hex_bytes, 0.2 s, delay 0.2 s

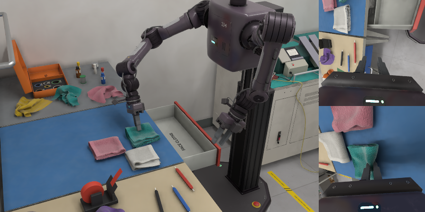R -105 925 1387, 17 91 -37, -38 40 83, 9. L 236 853 1178, -49 86 -13, 79 50 36, 32. Base. Camera 1744, 0 50 86, 100 1 0

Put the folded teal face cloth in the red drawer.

8007FD7F67EE800800F40800800800800800800B4D800800800
